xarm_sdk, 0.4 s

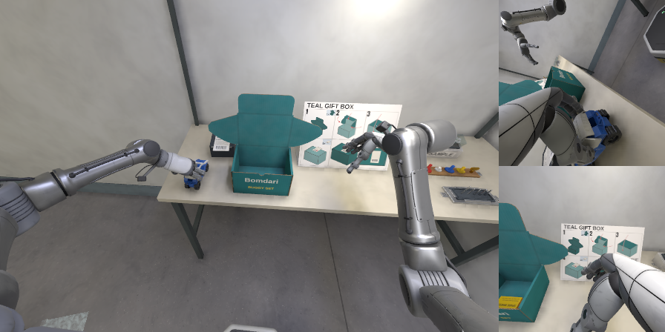R 659 -281 1065, 3 50 -87, 96 -25 -11, 104, tips 9 -10 133, 25 112 135, 7 112 136, -11 113 131. L 684 300 893, 48 -6 -87, 12 99 0, 57, tips 13 -14 134, 26 -87 136, 6 -87 135, -11 -45 64. Base. Head 5 46. Camera 137 8 1538, 69 6 -72, 9 -100 0
right.set_servo_cartesian([658.9, -281.0, 1065.3, -172.6, -29.3, 72.0])
right.set_gripper_position(850)
right.move_thumb(8.8, -9.9, 132.9)
right.move_index(25.1, 112.3, 134.9)
right.move_middle(6.6, 112.4, 135.6)
right.move_ring(-11.2, 113.5, 131.0)
left.set_servo_cartesian([684.0, 300.0, 893.2, 180.0, 29.2, 173.3])
left.set_gripper_position(463)
left.move_thumb(12.7, -14.4, 134.0)
left.move_index(26.0, -87.3, 135.5)
left.move_middle(6.4, -87.0, 134.9)
left.move_ring(-11.1, -44.6, 64.1)
base.move(0.0, 0.0, 0.0)
head.move(5.0, 45.9)

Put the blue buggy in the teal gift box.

right.set_servo_cartesian([658.9, -280.8, 1065.4, -172.7, -29.2, 72.0])
right.move_thumb(8.8, -10.2, 133.5)
right.move_index(25.2, 112.5, 134.8)
right.move_middle(6.7, 112.6, 135.8)
right.move_ring(-11.5, 113.2, 131.8)
left.set_servo_cartesian([670.8, 287.6, 949.2, 180.7, 29.9, 181.1])
left.set_gripper_position(342)
left.move_thumb(14.7, -44.1, 127.9)
left.move_index(24.6, -72.0, 133.4)
left.move_middle(6.4, -72.5, 131.7)
left.move_ring(-11.1, -45.5, 61.1)
